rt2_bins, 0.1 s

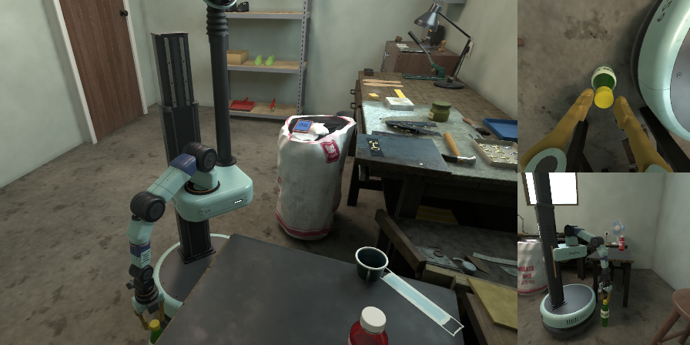R 169 -251 238, 0 0 -100, -15 99 0, 33. Camera 918 -297 1167, -75 45 -49, 51 86 0

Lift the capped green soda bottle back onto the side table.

0 128 128 127 123 128 150 127
